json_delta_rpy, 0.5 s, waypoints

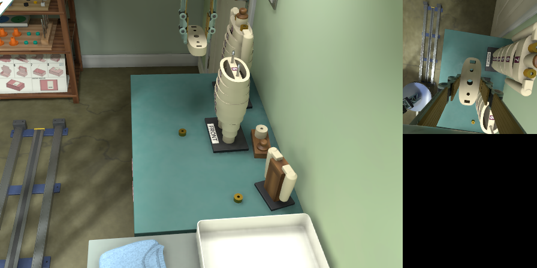R 1018 29 315, 0 1 -100, 79 -62 0, 56. Base. Camera 86 -809 1010, 57 48 -66, 68 -73 7

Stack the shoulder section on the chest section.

{"arm": {"position": {"x": -2.6, "y": -167.2, "z": 52.6}, "rotation": {"roll": -0.6, "pitch": 0.3, "yaw": 1.3}, "grip": 0.26}, "base": {"forward": 0.1, "left": 0.0, "turn_left": 0.0}}
